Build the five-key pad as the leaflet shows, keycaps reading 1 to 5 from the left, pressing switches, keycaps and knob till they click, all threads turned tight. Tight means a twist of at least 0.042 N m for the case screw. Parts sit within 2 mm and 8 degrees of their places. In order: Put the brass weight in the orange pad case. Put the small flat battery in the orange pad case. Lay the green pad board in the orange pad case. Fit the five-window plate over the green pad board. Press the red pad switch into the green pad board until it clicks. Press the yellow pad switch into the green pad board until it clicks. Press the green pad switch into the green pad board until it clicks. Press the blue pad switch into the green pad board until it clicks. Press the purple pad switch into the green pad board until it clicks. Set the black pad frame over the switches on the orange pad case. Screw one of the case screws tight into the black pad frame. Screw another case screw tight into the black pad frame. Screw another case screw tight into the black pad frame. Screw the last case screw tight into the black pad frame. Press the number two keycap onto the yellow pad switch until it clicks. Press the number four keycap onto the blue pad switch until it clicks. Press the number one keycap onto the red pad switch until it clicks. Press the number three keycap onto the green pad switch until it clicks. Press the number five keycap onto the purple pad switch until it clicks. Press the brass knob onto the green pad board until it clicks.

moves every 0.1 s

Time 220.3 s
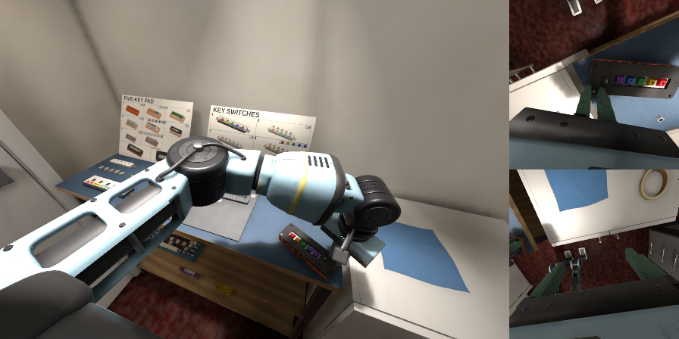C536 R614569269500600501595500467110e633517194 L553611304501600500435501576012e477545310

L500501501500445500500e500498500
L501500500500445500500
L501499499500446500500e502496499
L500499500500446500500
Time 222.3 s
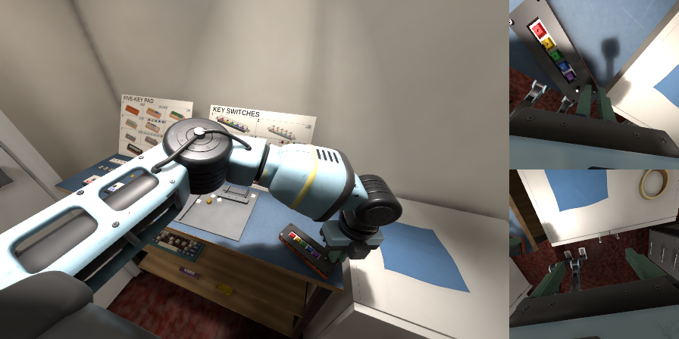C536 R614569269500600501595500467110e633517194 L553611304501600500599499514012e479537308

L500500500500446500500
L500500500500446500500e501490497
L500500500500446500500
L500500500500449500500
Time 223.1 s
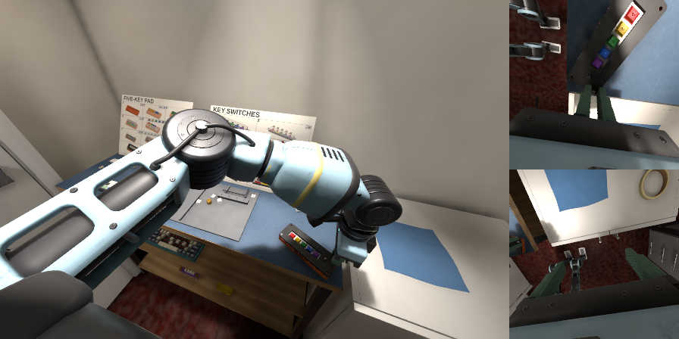C536 R614569269500600501595500467110e633517194 L553611304501600500541500591012e480533307

L500500500500501500488
hold
hold
hold
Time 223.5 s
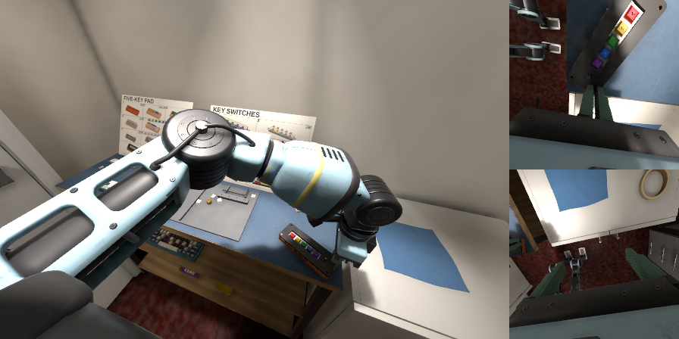C536 R614569269500600501595500467110e633517194 L553611304501600500542500591005e480533307

L500500501500503499500
L500500500500523499500e499500501
L500500500500544500500
L500500500500552500500
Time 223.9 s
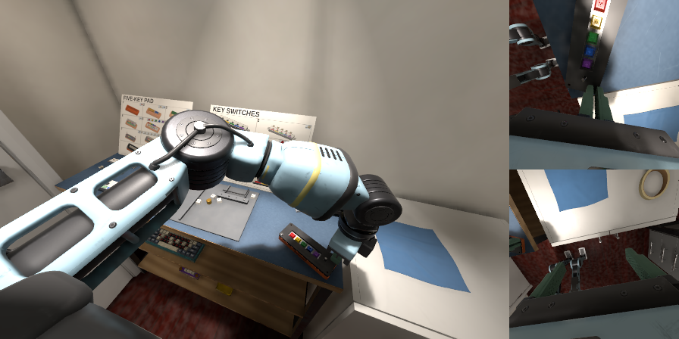C536 R614569269500600501595500467110e633517194 L553611304501600500577499564005e479534307

L500500500500553500500e498506502
L500500500500554500500
L500500500500554500500
L499500500500554500500e500504501
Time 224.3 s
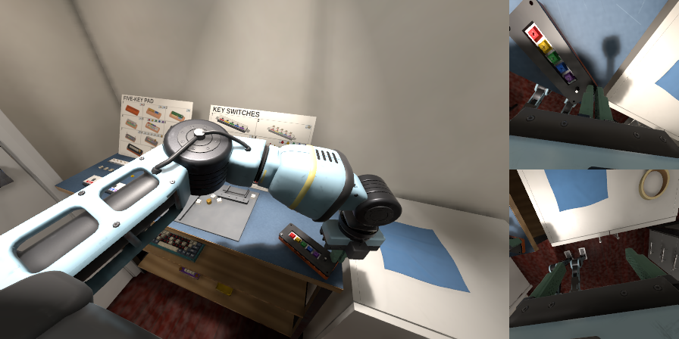C536 R614569269500600501595500467110e633517194 L553611304501600500599499487005e479537308

L499500500500554500500
L500500500501554500500
L500500500501554500500e499504501
L500500500500554500500
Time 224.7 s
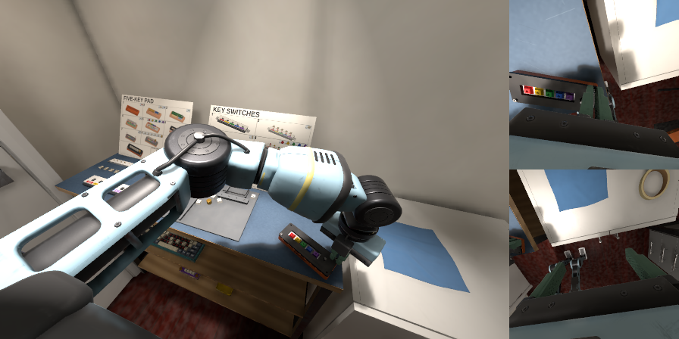C536 R614569269500600501595500467110e633517194 L553611304501600500557499418005e478539309

L500500500500554500500
L499500501500554500500e499503501
L499500501500554500500
L500500501501554500500
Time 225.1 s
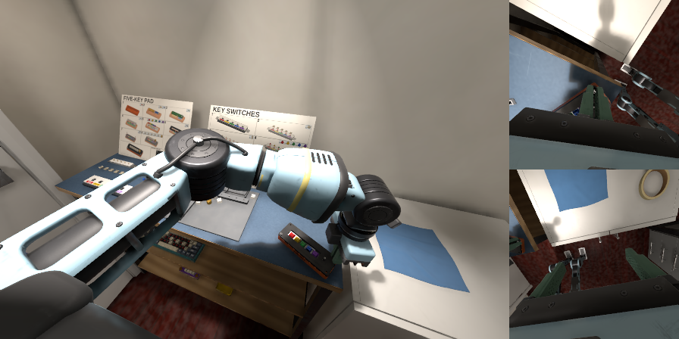C536 R614569269500600501595500467110e633517194 L553611304501600500479500402005e477541310

L500500500501554500500e500502500
L500500500500554500500
L500500500500554500500
L500500500501554500500e501501500
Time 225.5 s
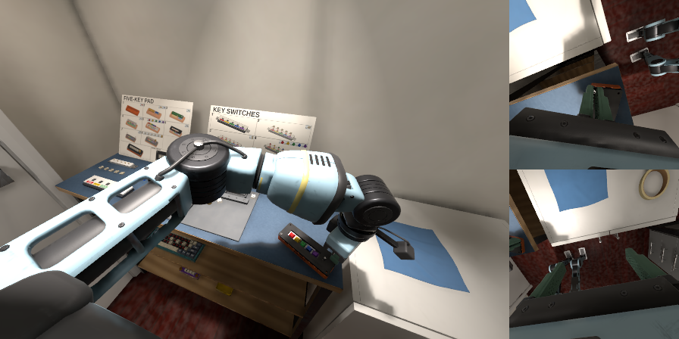C536 R614569269500600501595500467110e633517194 L553611304501600500414501449005e477544310

L500500500501555500500
L500500500500555500500
L501500500500554500500e500502500
L501500500500554500500
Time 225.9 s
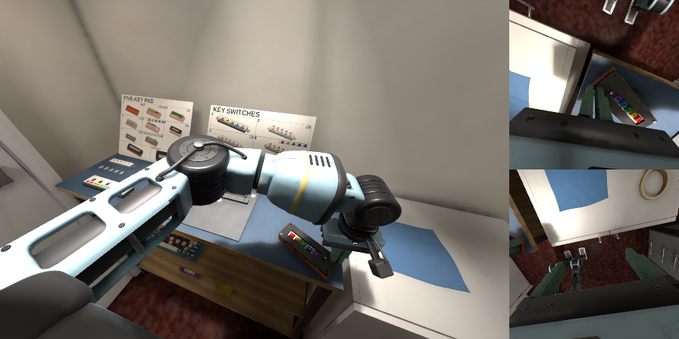C536 R614569269500600501595500467110e633517194 L553611304501600500405501530005e477544310

L501500500500554500500
L501500500500554500500e499501500
L501500499500554499500
L501500499500554499500
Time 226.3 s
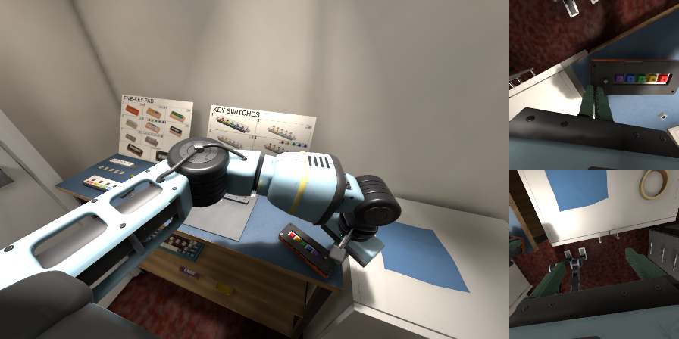C536 R614569269500600501595500467110e633517194 L553611304501600500457500590005e477545310

L501500499500550500500e500500500
L501500499500531500500
L501500499500512500500
hold
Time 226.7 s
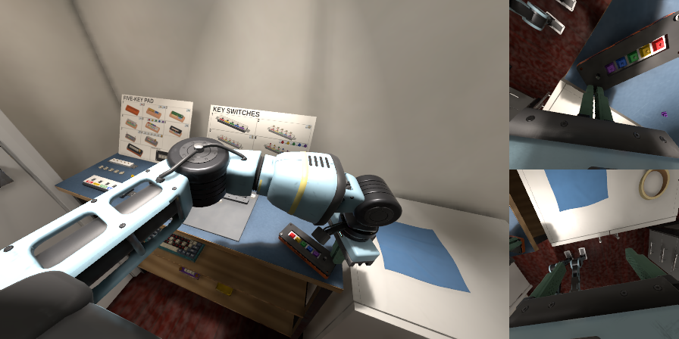C536 R614569269500600501595500467110e633517194 L553611304501600500494500600005e477545310

hold
L501500499500499500510
L501500499500499500507
hold
